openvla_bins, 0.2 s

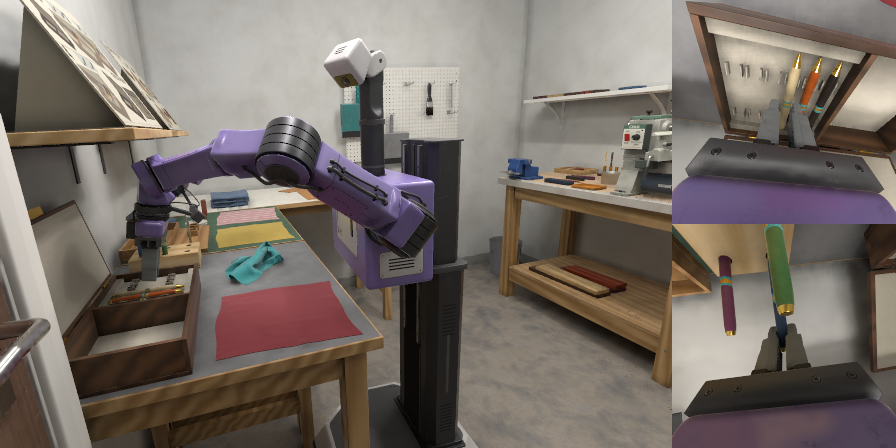R -553 -13 997, -70 69 -21, 46 20 -87, 12. L -400 106 788, -14 97 19, 30 23 -93, 17. Base. Camera 376, -5 -97 -26

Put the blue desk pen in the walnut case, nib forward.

150 124 115 129 127 120 17 149 111 145 127 125 149 47 128 128 128
